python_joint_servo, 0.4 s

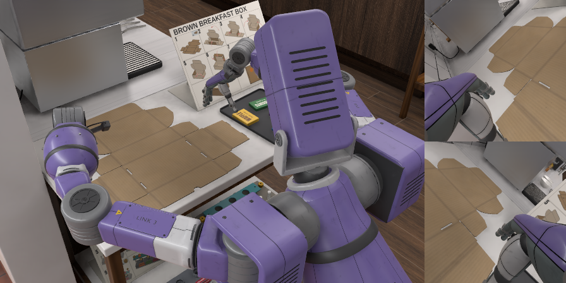R joints 122 38 -81 62 81 -70 9, 684 -234 953, -14 -4 -99, 95 27 -14, 96, tips 15 -12 123, 21 106 124, 4 106 125, -13 107 122. L joints 122 40 -82 64 82 -69 10, 680 250 953, -13 4 -99, -96 25 14, 96, tips 15 12 123, 21 -106 124, 4 -106 125, -13 -107 122. Torso joints 353. Base. Camera -320 569 1783, 63 -48 -60, -62 -79 -2
right.servo_j([2.129, 0.659, -1.415, 1.090, 1.422, -1.216, 0.163])
right.gripper.move(0.096)
right.move_thumb(0.015, -0.012, 0.123)
right.move_index(0.021, 0.106, 0.124)
right.move_middle(0.004, 0.106, 0.125)
right.move_ring(-0.013, 0.107, 0.122)
left.servo_j([2.137, 0.701, -1.435, 1.119, 1.429, -1.206, 0.174])
left.gripper.move(0.096)
left.move_thumb(0.015, 0.012, 0.123)
left.move_index(0.021, -0.106, 0.124)
left.move_middle(0.004, -0.106, 0.125)
left.move_ring(-0.013, -0.107, 0.122)
torso.move(0.353)
base.move(0.000, 0.000, 0.000)

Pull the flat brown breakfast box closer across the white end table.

right.servo_j([2.076, 0.659, -1.414, 1.088, 1.405, -1.168, 0.152])
left.servo_j([2.086, 0.701, -1.436, 1.120, 1.408, -1.159, 0.178])
